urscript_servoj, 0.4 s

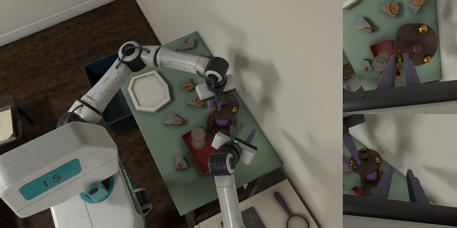R joints 73 21 -57 105 -132 78 36, 579 28 269, 64 45 -63, 58 -82 0, 34. L joints 100 31 -87 78 -83 100 134, 533 179 213, 0 0 -100, 100 -7 0, 19. Torso joints 361. Base. Camera 235 -337 1370, 11 43 -89, 91 -40 -8
servoj([1.2737, 0.3730, -0.9970, 1.8387, -2.2997, 1.3695, 0.6308]) # right
rq_move(186) # right
servoj([1.7494, 0.5475, -1.5101, 1.3660, -1.4468, 1.7507, 2.3369]) # left
rq_move(218) # left
set_torso([0.361])
set_base([0.000, 0.000, 0.0000])

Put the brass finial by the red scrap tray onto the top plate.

servoj([1.2741, 0.3728, -0.9964, 1.8375, -2.2988, 1.3684, 0.6295]) # right
servoj([1.7303, 0.5504, -1.5222, 1.3739, -1.4581, 1.7256, 2.4689]) # left
rq_move(254) # left
